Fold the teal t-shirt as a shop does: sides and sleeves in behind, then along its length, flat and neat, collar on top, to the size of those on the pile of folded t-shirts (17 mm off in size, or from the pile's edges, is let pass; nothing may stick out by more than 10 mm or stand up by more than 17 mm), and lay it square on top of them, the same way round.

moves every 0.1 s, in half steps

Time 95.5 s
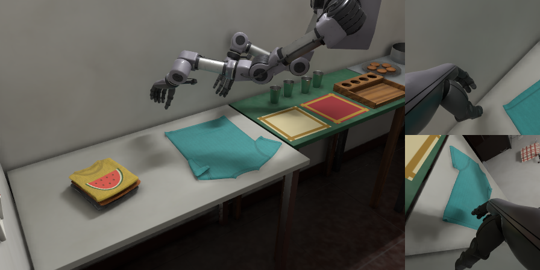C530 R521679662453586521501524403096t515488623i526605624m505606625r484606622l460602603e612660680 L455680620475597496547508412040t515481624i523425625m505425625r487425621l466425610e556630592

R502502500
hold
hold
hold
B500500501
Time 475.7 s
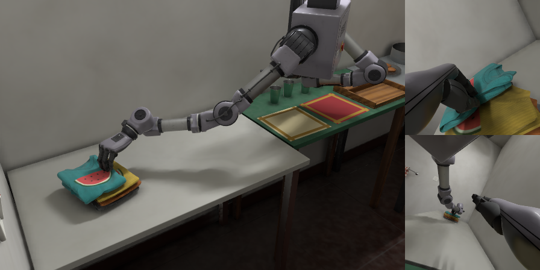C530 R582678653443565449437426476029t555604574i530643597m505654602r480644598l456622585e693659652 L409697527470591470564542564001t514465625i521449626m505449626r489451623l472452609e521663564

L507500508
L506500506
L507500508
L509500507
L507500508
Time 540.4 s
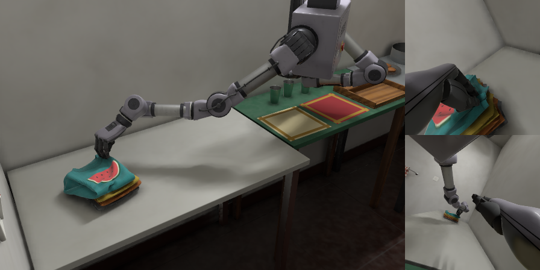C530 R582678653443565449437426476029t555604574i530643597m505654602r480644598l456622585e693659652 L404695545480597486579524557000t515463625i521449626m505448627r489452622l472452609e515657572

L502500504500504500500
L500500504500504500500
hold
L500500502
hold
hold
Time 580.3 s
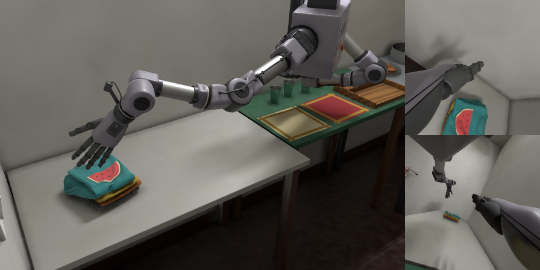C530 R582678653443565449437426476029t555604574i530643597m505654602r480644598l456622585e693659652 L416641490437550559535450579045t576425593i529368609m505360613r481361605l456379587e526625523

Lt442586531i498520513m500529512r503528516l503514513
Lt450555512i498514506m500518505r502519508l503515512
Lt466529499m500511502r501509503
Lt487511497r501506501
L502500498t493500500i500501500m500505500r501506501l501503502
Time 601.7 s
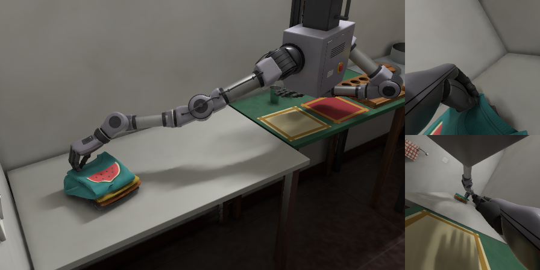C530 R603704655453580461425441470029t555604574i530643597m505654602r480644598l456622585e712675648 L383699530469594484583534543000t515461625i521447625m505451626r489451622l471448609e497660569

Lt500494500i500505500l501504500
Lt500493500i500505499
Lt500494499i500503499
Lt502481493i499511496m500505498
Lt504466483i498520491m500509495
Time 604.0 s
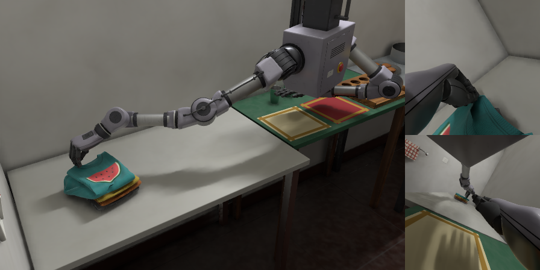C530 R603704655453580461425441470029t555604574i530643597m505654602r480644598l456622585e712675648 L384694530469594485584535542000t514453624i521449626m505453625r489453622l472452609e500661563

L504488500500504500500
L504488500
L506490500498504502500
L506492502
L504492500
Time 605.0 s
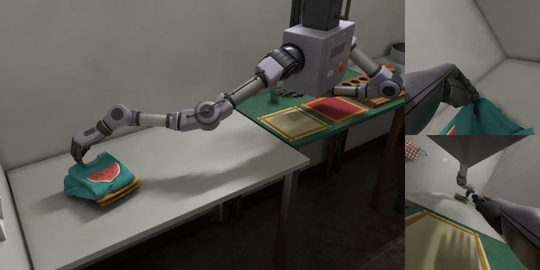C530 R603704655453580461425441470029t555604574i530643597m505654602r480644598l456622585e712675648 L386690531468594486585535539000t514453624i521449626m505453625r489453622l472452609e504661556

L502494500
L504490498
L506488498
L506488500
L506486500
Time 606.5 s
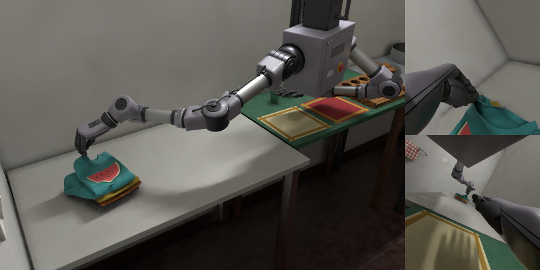C530 R603704655453580461425441470029t555604574i530643597m505654602r480644598l456622585e712675648 L392681530467593485585536539000t514453624i521449626m505453625r489453622l472452609e511652541

hold
hold
hold
hold
hold
Lt501504501i500501500m500496500r500496500l499496500
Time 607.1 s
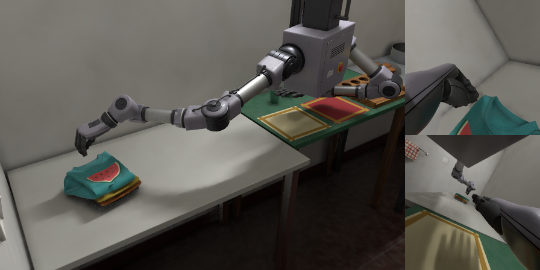C530 R603704655453580461425441470029t555604574i530643597m505654602r480644598l456622585e712675648 L392681530468594486585535539000t514453624i521448626m505453625r489453622l472452609e511652540

hold
hold
Li500502499
hold
Lt501497499i500502499
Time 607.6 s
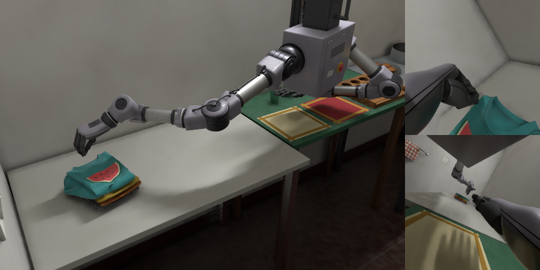C530 R603704655453580461425441470029t555604574i530643597m505654602r480644598l456622585e712675648 L392681530468594486585535539000t514459625i521450625m505449625r489449622l471448609e511652540

Lt501498499i500500499
Li500499500
Lt501497499m500501500
hold
hold
hold
hold
hold
Li500498500
hold
Lt501497499
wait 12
Li500497500
Lt500497498
hold
Li500498500
Lt501495498i500499499m500501499
Lt501494499
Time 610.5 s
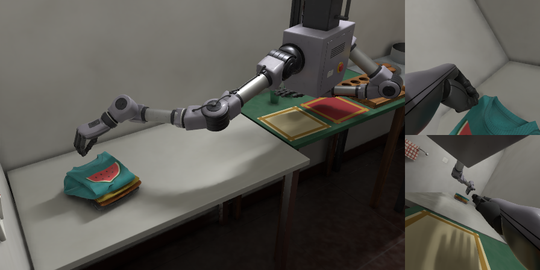C530 R603704655453580461425441470029t555604574i530643597m505654602r480644598l456622585e712675648 L392681530468594486585535539000t513460624i521451625m505450625r489449622l471448609e511652540

L500500500498502500500t501495499i500495501m500500499r500499500
L496502500494504498500t501502500i501492501m500494500r499494500l499494501
L492502501490508495500t501513500i501484502m500490500r499490500l497486501
L490504505486512493500t500518500i502481500m500486501r499486500l497484500
L488504505484512495500t500515500i502484499m500486500r499491500
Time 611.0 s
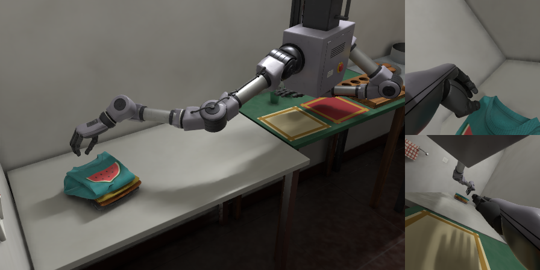C530 R603704655453580461425441470029t555604574i530643597m505654602r480644598l456622585e712675648 L390682530470593480589535530021t514473624i522435626m505438625r488437622l468434610e509655544

L488506503484512495500m500490500r499491500l499494499
L488508503484514493500t501502500
L488506503481516491500i500500499
L488508501479516491500
L488510501479518491500t500499500i500501500
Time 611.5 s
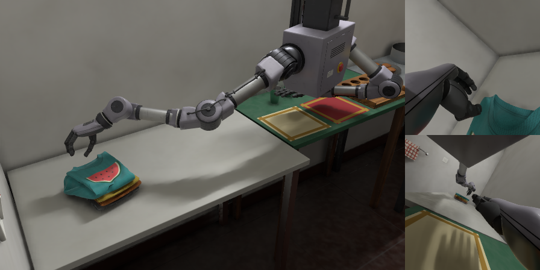C530 R603704655453580461425441470029t555604574i530643597m505654602r480644598l456622585e712675648 L387684530473591469594532512032t515477624i523430625m505431625r487431622l467430609e505659552

L488510503479518491500
L488510503477518491500
L488510503477518491500
L490512503477518491500
L490512501475518492500
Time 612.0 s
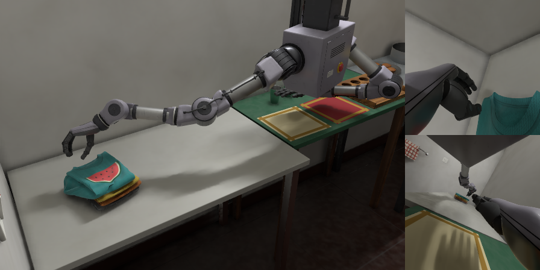C530 R603704655453580461425441470029t555604574i530643597m505654602r480644598l456622585e712675648 L384686530473586456596525491031t515476624i523430626m505431625r487431622l467430609e500659560

L492514501475518490500
L492512501477520489500
L492514503477520489500
L492514501477520491500
L494514500477518491500
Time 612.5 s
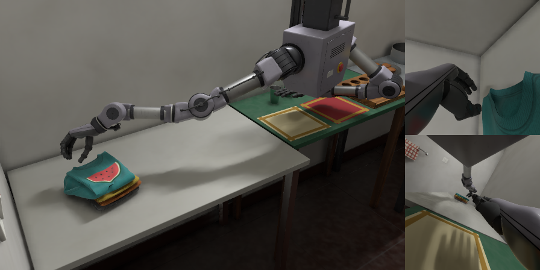C530 R603704655453580461425441470029t555604574i530643597m505654602r480644598l456622585e712675648 L382690530472578444594512470031t515476624i523430626m505431625r487431622l467430609e497657567

L496514500477518491500
L496514500482516493500
L498514498488512497500
L498514498490510499500
L498514498492510501500
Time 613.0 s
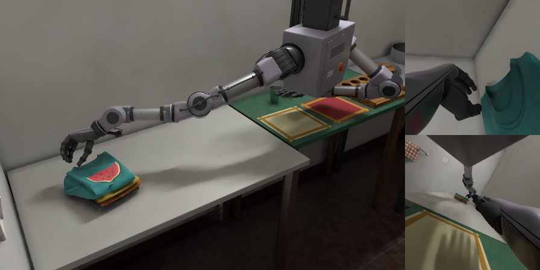C530 R603704655453580461425441470029t555604574i530643597m505654602r480644598l456622585e712675648 L381693529468570437590503457031t515476624i523430626m505431625r487431622l467430609e496657569

L498514498492510501500
L500514498492508501500
L500514498494506498500
L500512500494506500500
L500510500496506500500
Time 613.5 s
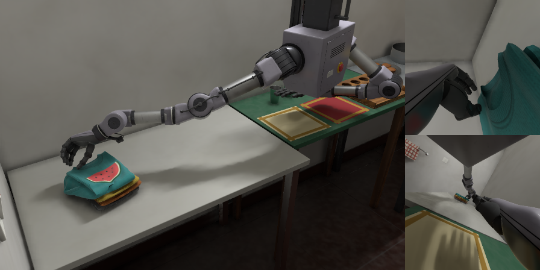C530 R603704655453580461425441470029t555604574i530643597m505654602r480644598l456622585e712675648 L381696529463566435587501451031t515476624i523430626m505431625r487431622l467430609e496658569

L500510498496506500500
hold
hold
hold
hold
L500502500
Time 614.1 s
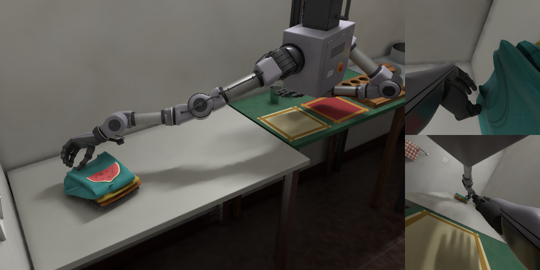C530 R603704655453580461425441470029t555604574i530643597m505654602r480644598l456622585e712675648 L381697529462566435586500449031t515476624i523430626m505431625r487431622l467430609e497658569

L500504500
L500504498
L498506498
L498506498
L498506500
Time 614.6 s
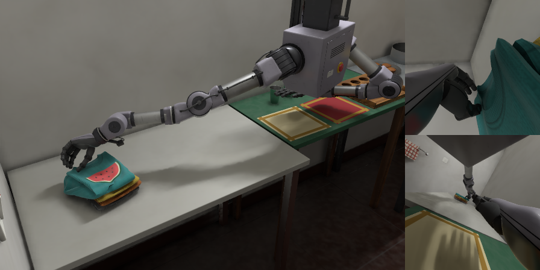C530 R603704655453580461425441470029t555604574i530643597m505654602r480644598l456622585e712675648 L381699529462566435586500449031t515476624i523430626m505431625r487431622l467430609e495657571

L500504498
L500504496
hold
hold
hold
hold
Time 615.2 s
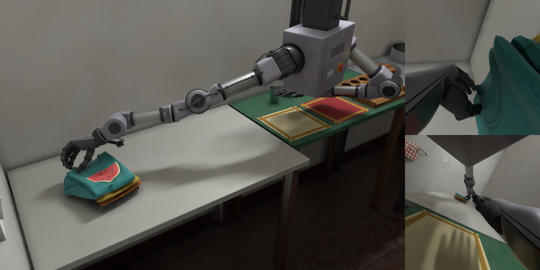C530 R603704655453580461425441470029t555604574i530643597m505654602r480644598l456622585e712675648 L380699528462566435586500449031t515476624i523430626m505431625r487431622l467430609e494655572

L502500500t500497500i500505499m500503500r500504500l501503500
L504500498t500496500i499506499m500505500r500505500l501505500
L506500496r500505500
L504500496t500496500i500504500m500505500r500505500l501504500
L504500498t500496500m500505500r500505500l501504500
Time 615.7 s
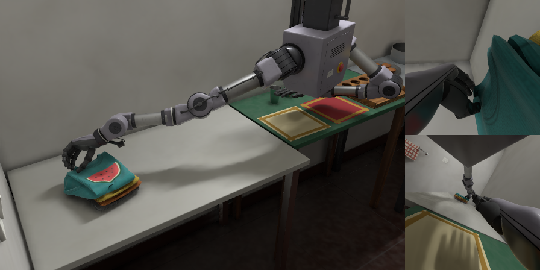C530 R603704655453580461425441470029t555604574i530643597m505654602r480644598l456622585e712675648 L381699527462566435586500449021t515472624i522436625m505436625r488436622l468435609e496658570

L504502500i500503500m500505500r500505500l501504500
L506502498t500496500i500504500m500505500r500505500l501504500
L506500498t500496500m500505500r500505500l501504500
L504498498t500496500i500504500m500505500r500505500l501504500
Lt501496500i500504500m500505500r500505500l501504500
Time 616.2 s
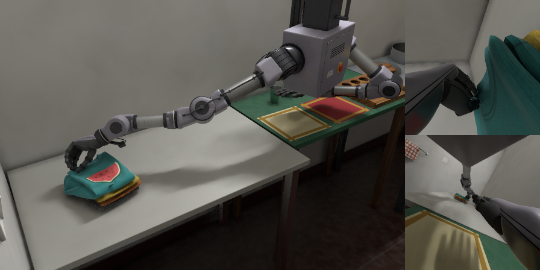C530 R603704655453580461425441470029t555604574i530643597m505654602r480644598l456622585e712675648 L383699527462566435586500449009t514466624i521441625m505444625r488444622l469441609e499661566

L502500498t501496500i500504500m500505500r500505500l501504500
Lt500496500i500504500m500505500r501506500l501504500
Lt500496500i500505500m500505500r501506500l501504500
L500500500t500495500i500505500m500505500l501505500
Lt500495500i500505500l501505500
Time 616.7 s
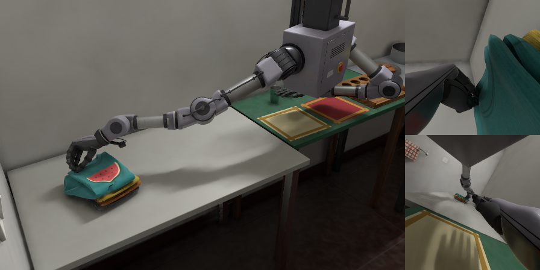C530 R603704655453580461425441470029t555604574i530643597m505654602r480644598l456622585e712675648 L383699527462566435586500449000t515462625i521447626m505451626r489452622l471448609e499661566

Lt500494500i499506499l501504500
Lt500492499
Lt501491499
Lt502487496i499509497m500503498
Lt504472488i499517493m500507496
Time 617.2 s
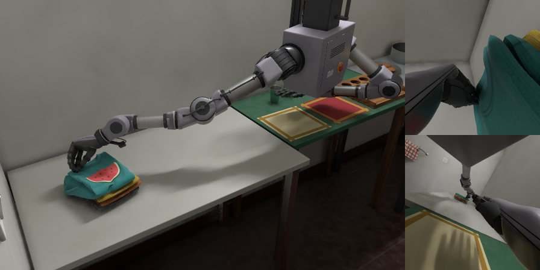C530 R603704655453580461425441470029t555604574i530643597m505654602r480644598l456622585e712675648 L383699527462566435586500449000t514460626i521447626m505453625r489453622l472452609e499661566

Lt506459478i498525488m500511494
Lt507457475i498527487m500511494
hold
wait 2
L502496500
L502492500
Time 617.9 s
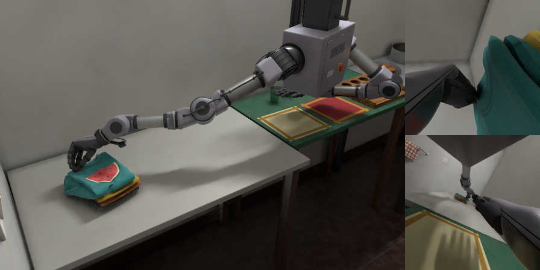C530 R603704655453580461425441470029t555604574i530643597m505654602r480644598l456622585e712675648 L383699527462566435586500449000t514458625i521448626m505454625r489453622l472452609e499661565

L504490500
L502488502
L504490500
L502488500
L504488500502498500500
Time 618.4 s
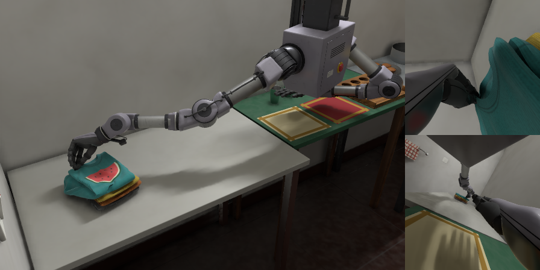C530 R603704655453580461425441470029t555604574i530643597m505654602r480644598l456622585e712675648 L384696527462566435586500449000t514458625i521448626m505454625r489453622l472452609e501662562

L504486500502496500500
L504488500502496500500
L504488502502496500500
L504490502502496500500
L502490502502496500500
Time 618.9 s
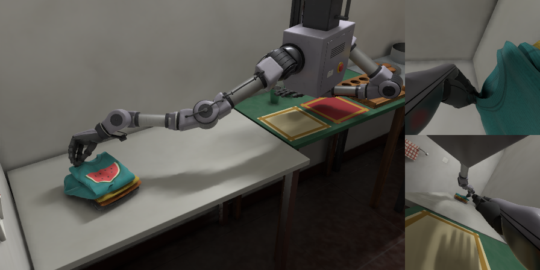C530 R603704655453580461425441470029t555604574i530643597m505654602r480644598l456622585e712675648 L385693527464567435588501453000t514458625i521448626m505454625r489453622l472452609e502662559

L502492502502496500500
L502492502502496500500
L504494500
L504494500502498500500
hold
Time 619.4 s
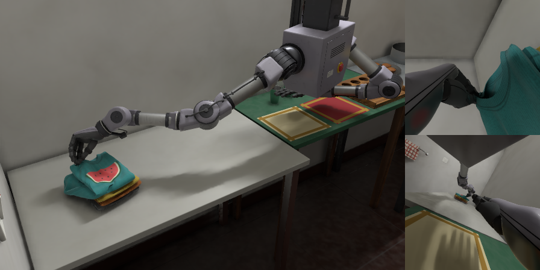C530 R603704655453580461425441470029t555604574i530643597m505654602r480644598l456622585e712675648 L386691527466568435589502455000t513457625i521448626m505454625r489453622l472452609e503662558

hold
hold
L502496500502498500500
L504492500502494500500
L506488500502494502500
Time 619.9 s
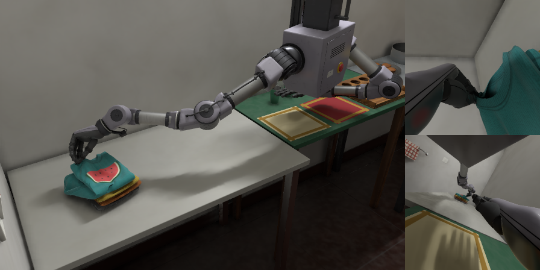C530 R603704655453580461425441470029t555604574i530643597m505654602r480644598l456622585e712675648 L386690527468569435591502458000t513457625i521448626m505454625r489453622l472452609e503662558

L506488502502494502500
L508488501502492500500
L508486501504492500500
L508484499504492500500
L510484499504490502500
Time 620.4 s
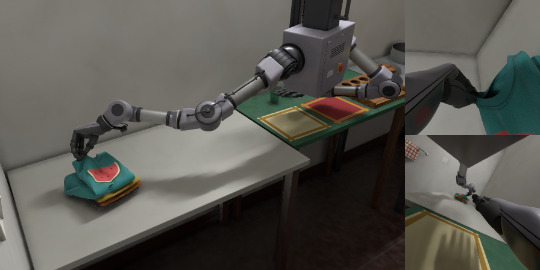C530 R603704655453580461425441470029t555604574i530643597m505654602r480644598l456622585e712675648 L389686528472570435593504464000t513457625i521448626m505454625r489453622l472452609e504661555

L510486499504490502500
L510490501504490500500
L512490501504488500500
L512488501504488502500
L512488499502486502500
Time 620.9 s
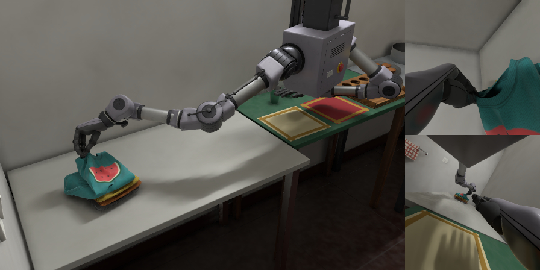C530 R603704655453580461425441470029t555604574i530643597m505654602r480644598l456622585e712675648 L392683528478572435596506474000t513457625i521448626m505454625r489453622l472452609e506660552

L512488501502486502500
L514490503504484504500
L514490503504484504500
L514494501504486502500
L514492503504486502500
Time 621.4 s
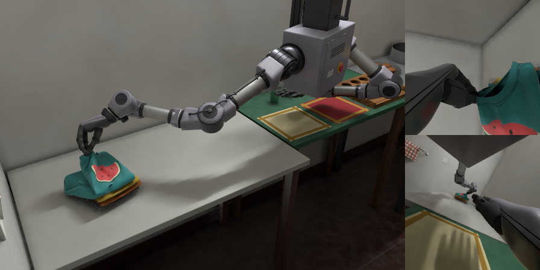C530 R603704655453580461425441470029t555604574i530643597m505654602r480644598l456622585e712675648 L396681528484574435599509487000t513457625i521448626m505454625r489453622l472452609e506660550

L514494501502484502500
L514494501502484502500
L514496501502484502500
L514498501502484502500
L514500501502484502500
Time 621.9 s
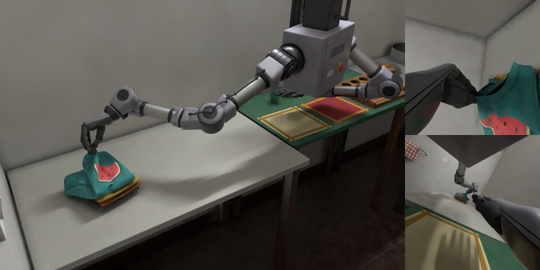C530 R603704655453580461425441470029t555604574i530643597m505654602r480644598l456622585e712675648 L400680529492575435599511501000t513457625i521448626m505454625r489453622l472452609e507661551

L514498503502486502500
L512496501502486502500
L512498501502486502500
L512500501502486502500
L512498501500486502500
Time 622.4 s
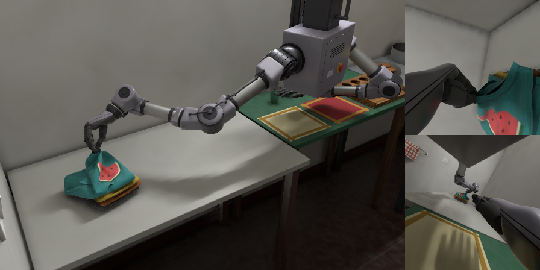C530 R603704655453580461425441470029t555604574i530643597m505654602r480644598l456622585e712675648 L403680529499576436598513514000t513457625i521448626m505454625r489453622l472452609e506662552

L510498499500488500500
L510500499500488500500
L508500499502490502500
L508500501502492502500
L506498500500494500500
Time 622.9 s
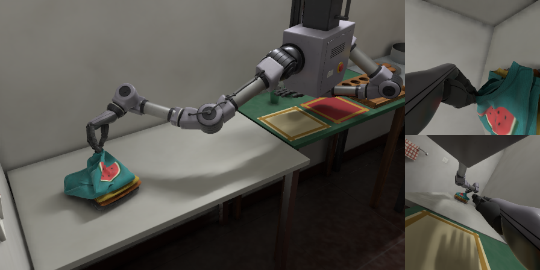C530 R603704655453580461425441470029t555604574i530643597m505654602r480644598l456622585e712675648 L406679529504577436596514523000t513457625i521448626m505454625r489453622l472452609e506663553

hold
L500500500500500500500
hold
hold
L504500500500496500500
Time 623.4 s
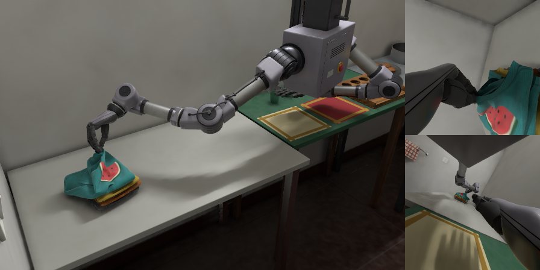C530 R603704655453580461425441470029t555604574i530643597m505654602r480644598l456622585e712675648 L406679529504577436596514523000t513457625i521448626m505454625r489453622l472452609e506663554

L508500501502492502500
L512502501502492502500
L514502501502490502500
L516502501502488502500
L516504503502488504500
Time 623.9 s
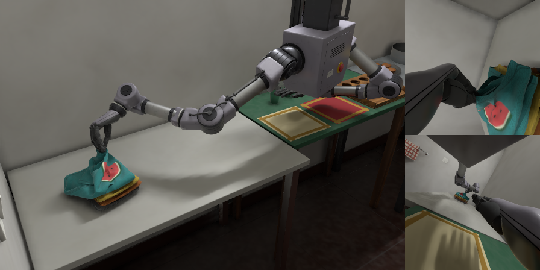C530 R603704655453580461425441470029t555604574i530643597m505654602r480644598l456622585e712675648 L409680530508578438593515532000t513457625i521448626m505454625r489453622l472452609e506663553

L516504501502488504500m500511493
L518504499504486504500
L518504501504484502500
L518506501504484502500
L518508503504486504500
